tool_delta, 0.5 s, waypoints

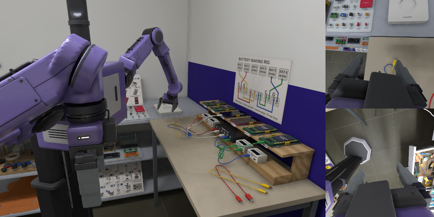R -128 241 333, 0 100 0, 21 0 -98, 94. L 15 430 1375, -29 81 51, 96 23 17, 94. Base. Camera 556, 0 30 95, 100 1 0

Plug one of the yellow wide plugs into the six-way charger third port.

R500500500 L502557506469510497500 B500500500
